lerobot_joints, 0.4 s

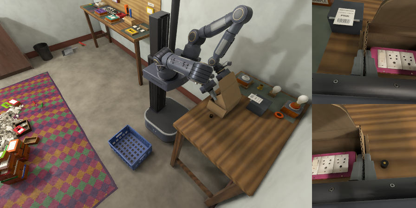R joints 10 69 37 135 33 -96 137, 444 -87 120, 84 -10 -53, -13 -99 -1, 2. L joints -16 53 -5 137 16 -66 164, 466 105 121, 85 -9 -52, -10 -99 1, 2. Torso joints 569. Base. Camera 604 -866 856, -44 48 -76, 74 68 0
{"right_j1.pos": 9.7, "right_j2.pos": 69.3, "right_j3.pos": 36.7, "right_j4.pos": 134.7, "right_j5.pos": 33.2, "right_j6.pos": -95.8, "right_j7.pos": 137.5, "right_grip.pos": 2, "left_j1.pos": -16.1, "left_j2.pos": 52.9, "left_j3.pos": -4.8, "left_j4.pos": 136.6, "left_j5.pos": 15.7, "left_j6.pos": -66.4, "left_j7.pos": 164.1, "left_grip.pos": 2, "t1.pos": 569.2, "forward.pos": 0.0, "left.pos": 0.0, "turn_left.pos": 0.0}

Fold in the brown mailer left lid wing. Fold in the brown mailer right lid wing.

{"right_j1.pos": 14.5, "right_j2.pos": 59.2, "right_j3.pos": 46.4, "right_j4.pos": 132.3, "right_j5.pos": 49.4, "right_j6.pos": -80.5, "right_j7.pos": 125.5, "right_grip.pos": 20, "left_j1.pos": -17.1, "left_j2.pos": 40.2, "left_j3.pos": -3.5, "left_j4.pos": 132.6, "left_j5.pos": 27.5, "left_j6.pos": -40.6, "left_j7.pos": 151.2, "left_grip.pos": 20, "t1.pos": 568.6, "forward.pos": 0.2, "left.pos": 0.0, "turn_left.pos": 0.0}
